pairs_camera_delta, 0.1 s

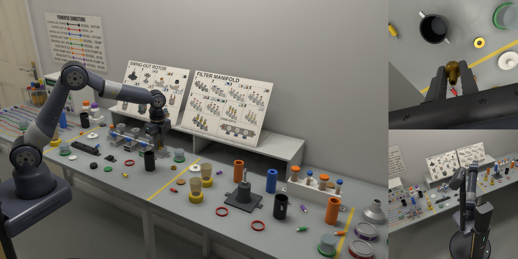R -158 74 1497, 1 91 42, 75 -28 60, 22. Base. Camera 853, -1 -90 -43

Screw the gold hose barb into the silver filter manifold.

position x=-2 y=-18 z=+40 rotation rx=+0.3 ry=-16.5 rz=-7.6 grip=-10 | base forward=+0 left=+0 turn_left=+0.0
